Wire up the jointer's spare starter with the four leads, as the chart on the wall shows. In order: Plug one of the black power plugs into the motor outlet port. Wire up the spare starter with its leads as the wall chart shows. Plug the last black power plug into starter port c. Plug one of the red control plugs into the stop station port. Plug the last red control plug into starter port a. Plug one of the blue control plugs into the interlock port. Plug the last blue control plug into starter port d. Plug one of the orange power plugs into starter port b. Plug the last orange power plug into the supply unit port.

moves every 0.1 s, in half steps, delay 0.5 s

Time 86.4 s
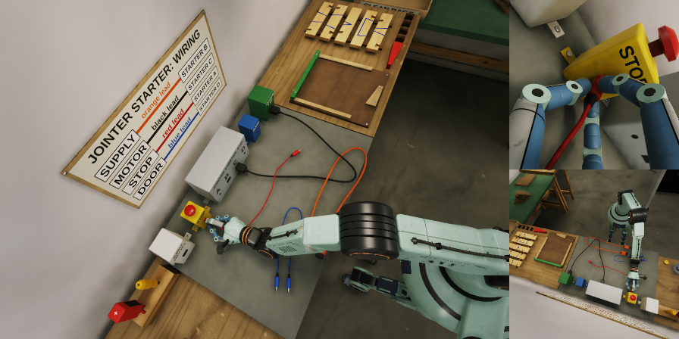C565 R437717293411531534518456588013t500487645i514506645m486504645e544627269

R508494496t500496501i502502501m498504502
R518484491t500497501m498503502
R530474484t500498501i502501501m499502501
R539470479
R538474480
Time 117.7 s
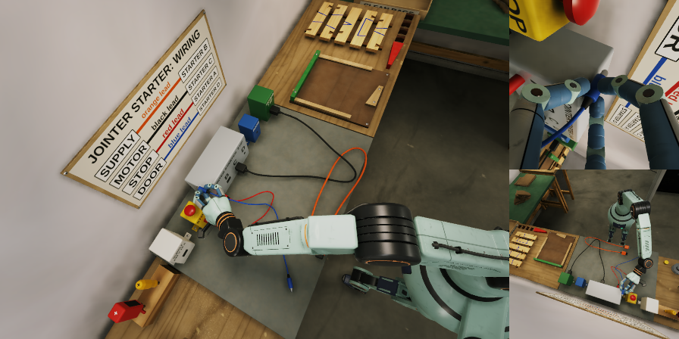C565 R438690314441538571493410543013t500487645i512507645m487511647e548619266

R501508503t500501499i499499499m501498499
R502510504t500499500i501500500m499501500
Rm499500500
hold
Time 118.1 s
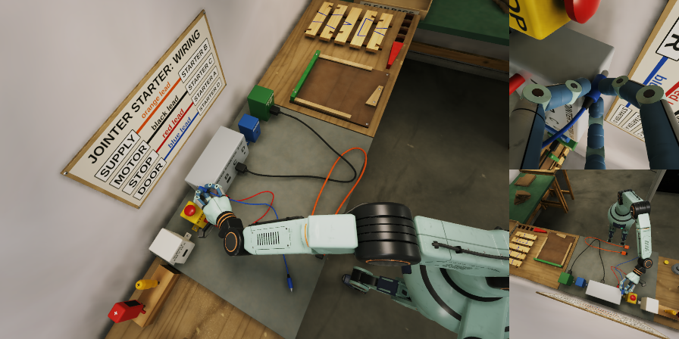C565 R438690315441538571493410543013t500487645i511508645m486511647e548618266

Rt500499500
Ri500497500m503494498
Rt500503499i496495498m508492496
hold
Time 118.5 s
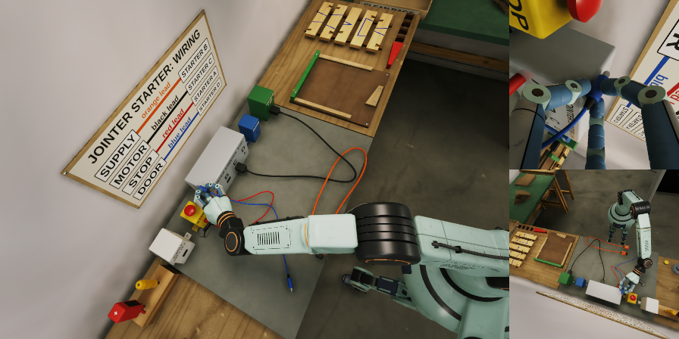C565 R438691315441538571493410543016t500487645i513510645m485512647e548619266

Rt500504499i495494497m508493495
Rt500504498i493494496m508493495
Rt500505498i492494496m509492495
R499500497t500506497i490494495m509492494
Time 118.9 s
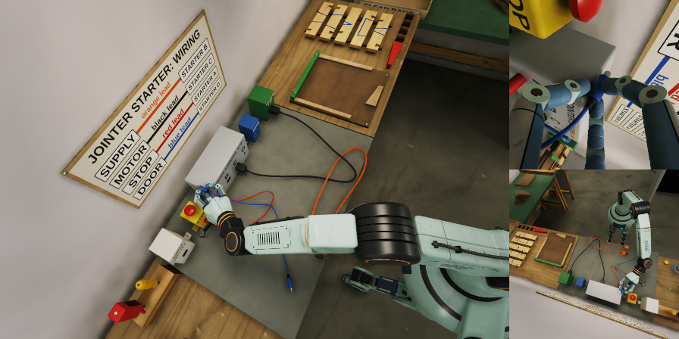C565 R438691315441538571494410543015t500487645i513510646m486511647e548619266

R500490486i489493495m511491494
R518486471497500501500t500508496i489493494m512492493
R547486460491500506500m513492493
R570492466489500509500t500510495i488494493m514492492
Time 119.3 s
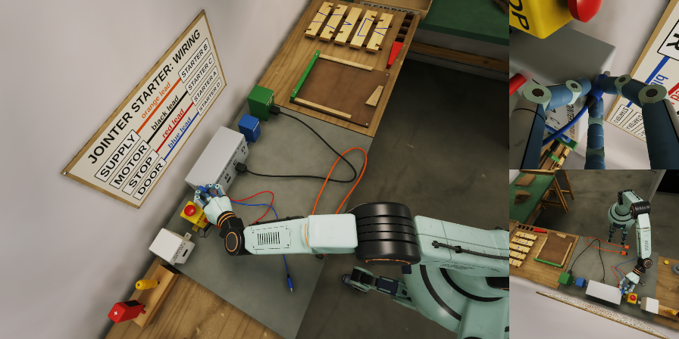C565 R438691315441538571494410543014t500488645i513509645m487510646e548618266

R577500488488500511500t500511494i487493492m514491491
R573510524486498513500t500512494i486493492m515490491
R563516563485498511500i485492491m516489490
R556520588485498511500t500513493i484491490m517489489
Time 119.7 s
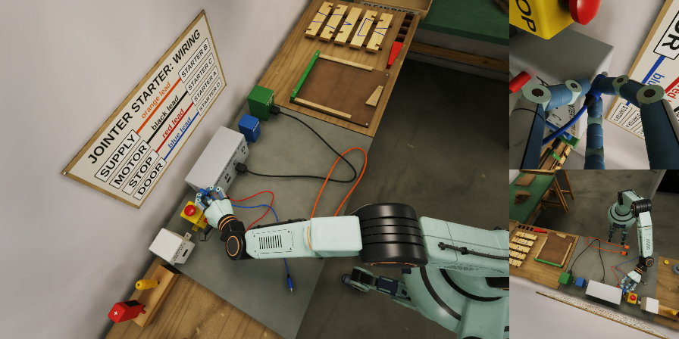C565 R443689309440539570495411546012t500487645i512508645m488509646e551612264

R554520594484500513500m518488489
R553520592484500513500t500514492i483490489m519488488
R553520592485498511500i482490488m519487487
R553520592485498511500t500515492
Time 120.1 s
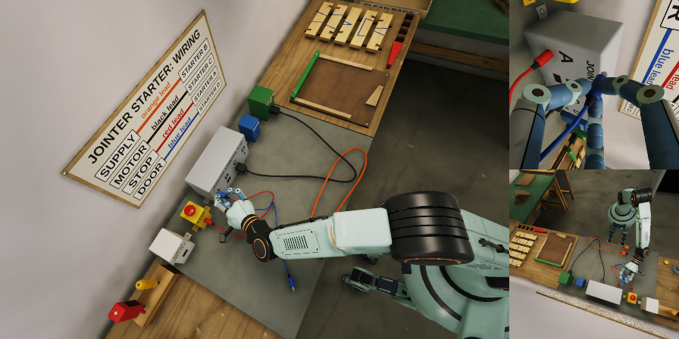C565 R458690314436540565502416554011t500488645i512508645m488509646e559602268

R553520592484498513500
R554520591485498514500
R553520592485500514500
R553520592484498513500
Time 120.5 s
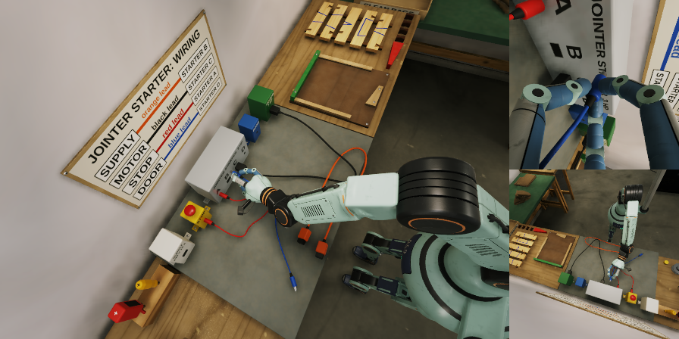C565 R469694334431542560509423564011t500488645i512507645m488509646e564599281

R551520591485498514500
R553520592485498514500
R553522592484498513500
R541534582484498513500
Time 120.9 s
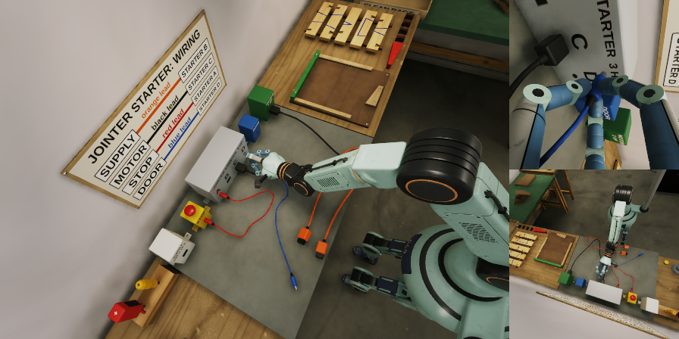C565 R481699354427541554515433572011t500488645i512507645m488509646e569601294

R520556562486498513500
R503564538490498510500
R495554518492500509500
R494534505i482491488m518487488
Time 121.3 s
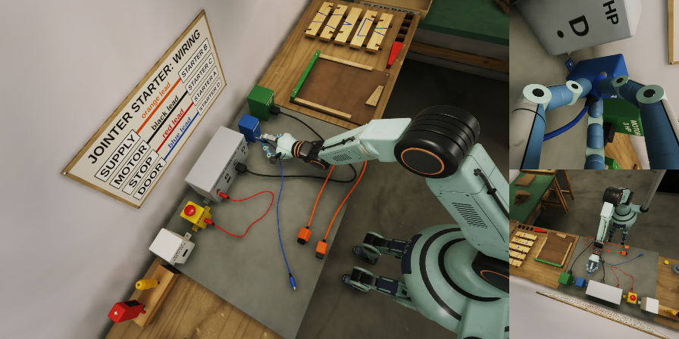C565 R491703374422540548520444580011t500488645i511507645m488509646e574606308

R496512499499500502500
R498502499
hold
hold
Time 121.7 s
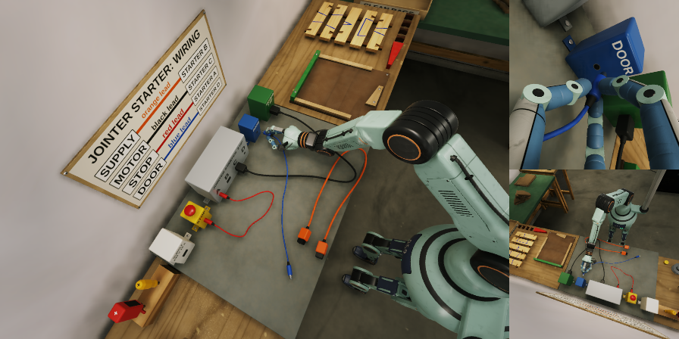C565 R493715383418538544524453585011t500488645i511507645m488509646e574618318

R492500504497498498500
R485500507495496494500
R484502509495496494500
R484500509
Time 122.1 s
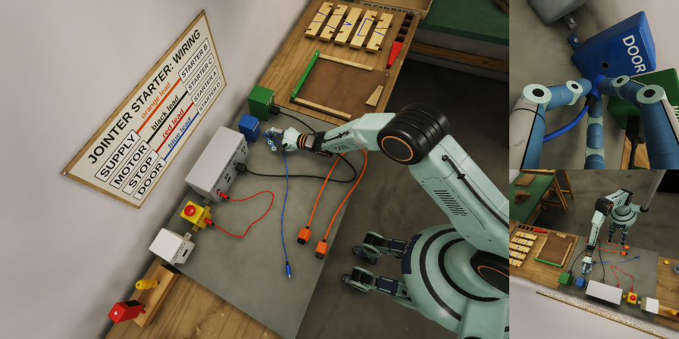C565 R493717383418537543524454585011t500488645i511508645m488509646e573620319

R487500508
R488500506
R485500507
R484502509
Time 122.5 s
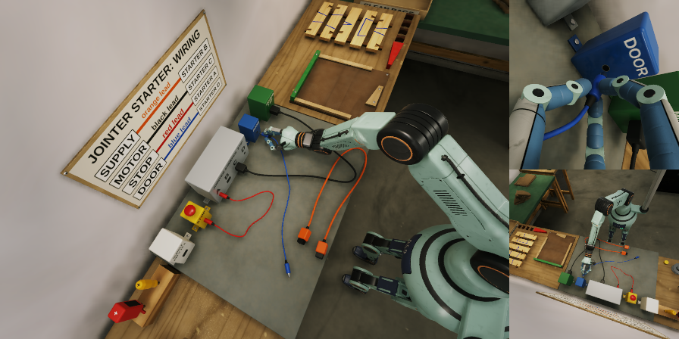C565 R490717385418541540521455587011t500488645i511508645m488509646e573620319

R480504511t500517490i480490487m521486486
R479504512t500520488i477488484m524484483
R475504515t500522486i475487482m527483480
R473504515t500520487i475484481m528483478
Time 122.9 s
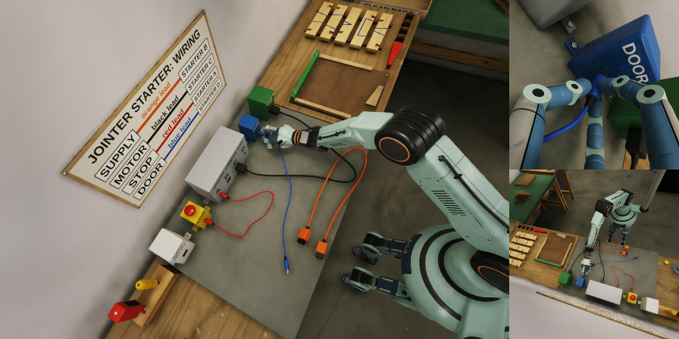C565 R488717386418541540520456587011t500488645i511508644m488508646e572622319

R476504513
hold
hold
R485504507t500526484i472484477m532483474
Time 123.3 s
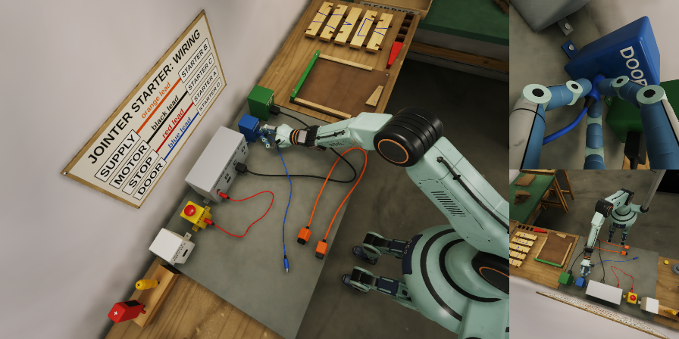C565 R486717387418541540520456587010t500488644i511508644m487508646e572623319

R492502504t500530480i467481470m537480467
R499502502t500530479i467480468m537479465
R503500499t500524485i473484478m530483476
R503500499t500508496i490494494m512493494
Rt500498500i501500500m499500500
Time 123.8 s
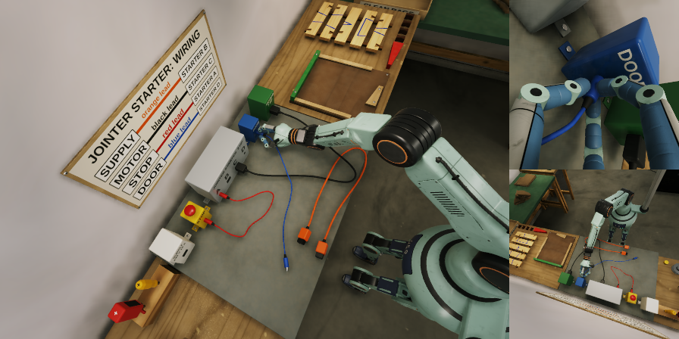C565 R485717387418541540521456587010t500487644i510506644m487506645e571624319

Rt500497500i503501500m497501500
Ri502501500
hold
hold
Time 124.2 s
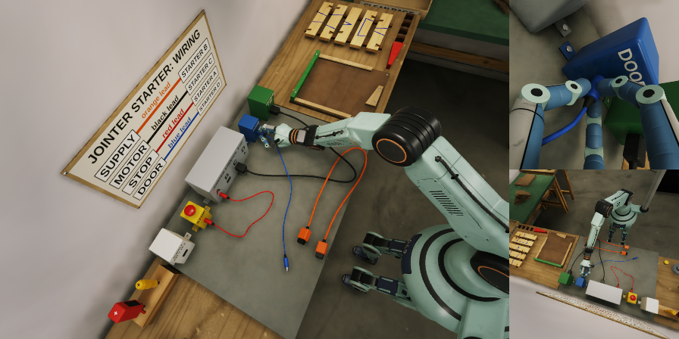C565 R486717387418541540521456587010t500487644i510507644m488507645e572623319

hold
R503498499
R509492494
R518484491
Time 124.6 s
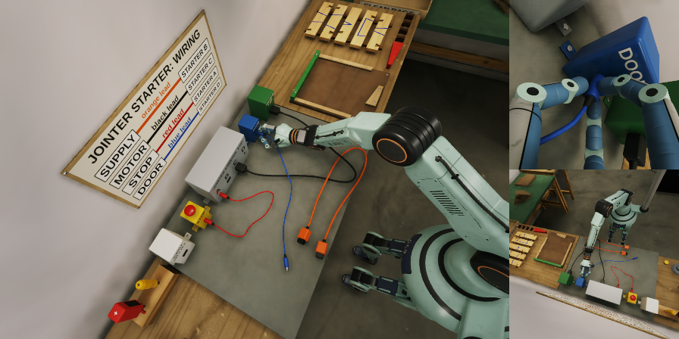C565 R486717387418541540520456587016t500484645i513508644m485508645e572623319

R531476483
R539470479t500499500i501501500
R535474481t500497501i503502501m499501500
R527482485t500496502i504502502m498501501
R515492493m498502501
R504496498t500498501i503501501
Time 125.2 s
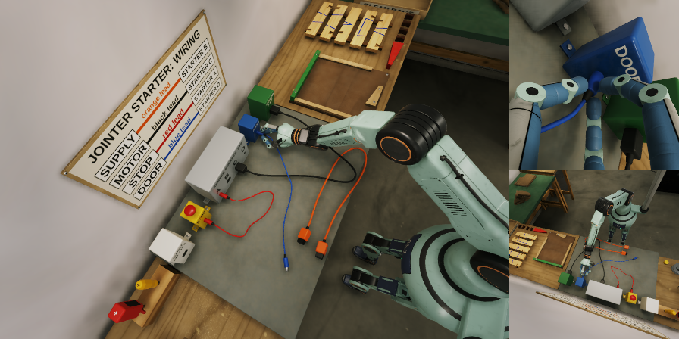C565 R490713385418541540520455587017t500484644i513508644m484509645e574618318

Ri502501501
hold
R500500500501498498500
R500494493501494498500
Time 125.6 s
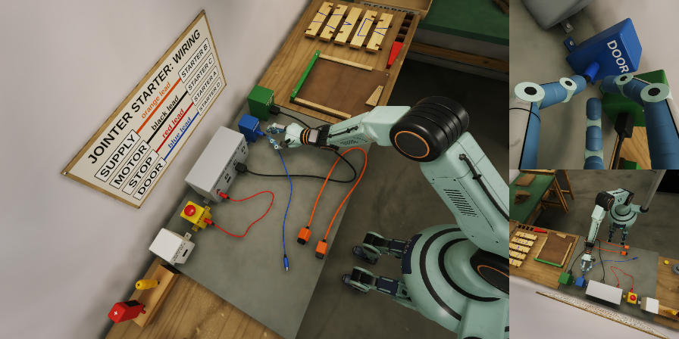C565 R496709382418541540520456587023t500480646i516509646m483510646e577612316

R501486481501488498500
R503478463501478496500
R506470449503468492500
R506472439505464493500
R505480433505462493500
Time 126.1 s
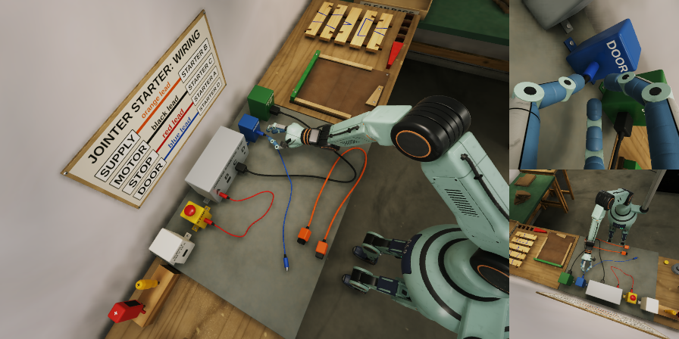C565 R496709382418542539519455587025t500480646i518510647m482510646e578611316

R506490431505462493500
R506496431505462493500
R506500429505462493500
R505500430505462493500
